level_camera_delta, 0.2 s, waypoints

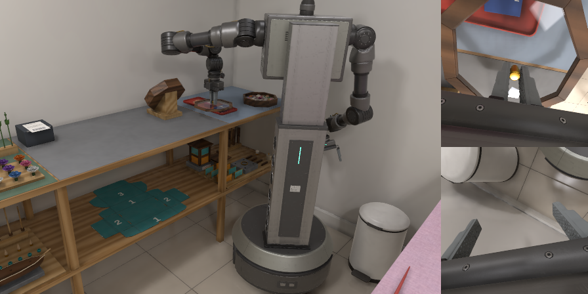R 664 888 1847, 30 90 -30, -93 35 11, 110. L -21 558 1878, 0 100 0, 71 0 -70, 15. Base. Camera 1423, 1 40 92, 100 -3 0

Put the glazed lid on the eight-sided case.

L524499529500500500495 B500500500
